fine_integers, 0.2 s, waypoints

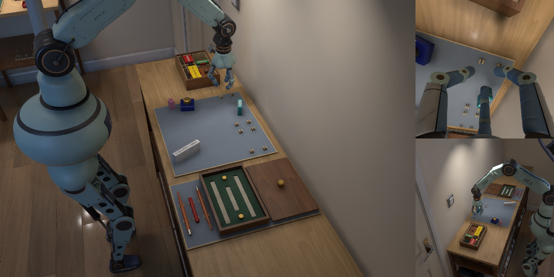R 579 59 87, 0 1 -100, 98 -21 0, 40, tips 0 -28 147, 24 14 147, -24 14 146. Base. Camera 182 -1165 952, 19 72 -67, 96 -28 -3
57925,5905,8702,-24339,-19719,-177,3960,0,-2831,14663,2352,1367,14654,-2412,1399,14638,0,0,0

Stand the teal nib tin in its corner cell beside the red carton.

59670,1108,8702,-24941,-18975,-46,4121,0,-2892,14684,2461,1431,14712,-2472,1409,14691,1,4,0
